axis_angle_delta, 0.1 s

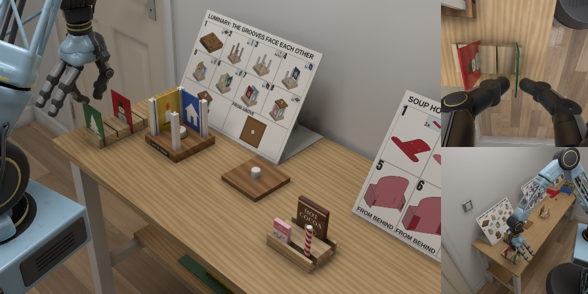R 560 273 149, 1 -1 -100, -98 21 -1, 13, tips 0 -19 176, 30 124 157, 0 17 178, -30 125 157. Camera -317 -746 875, 68 47 -57, 57 -82 -1

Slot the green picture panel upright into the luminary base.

position: -0.1 0.0 0.0; rotation: 0.69 0.44 0.58 0.4; gripper: 1.3; thumb: 0.0 0.0 0.0; index: 0.0 0.0 0.0; middle: 0.0 0.0 0.0; ring: 0.0 0.0 0.1
